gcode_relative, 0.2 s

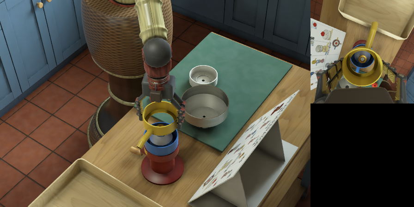R 629 -432 245, -1 1 -100, -85 -52 0, 111. Camera 1427 -1200 1444, -51 48 -71, 71 70 -4

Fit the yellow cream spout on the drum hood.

G91 G1 X-0.1 Y-2.6 Z-2.8 A0.2 B0.0 C-0.2 S105.9
